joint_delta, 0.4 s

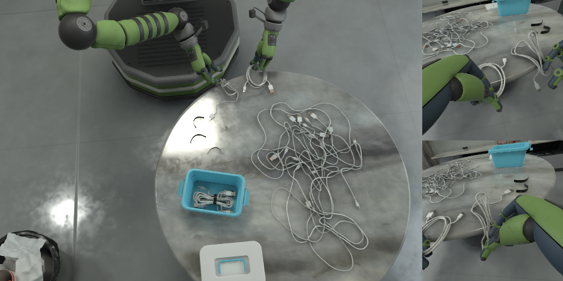R joints 4 96 31 120 10 -78 -10, 421 181 469, 11 61 -79, 98 -18 0, 15, tips 17 18 147, 15 64 144, 6 33 82. L joints 43 53 -5 136 -41 -49 -1, 388 317 464, 4 -38 -93, -99 -10 0, 0, tips 16 -33 146, 15 -53 144, 6 -34 82. Torso joints 275. Camera 1185 122 1777, -36 1 -93, 9 100 -3

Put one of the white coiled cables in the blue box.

R500500500499500502500502t498499500i500501500m500501500 L500500500500500500500500t499494499i500509500m500501500
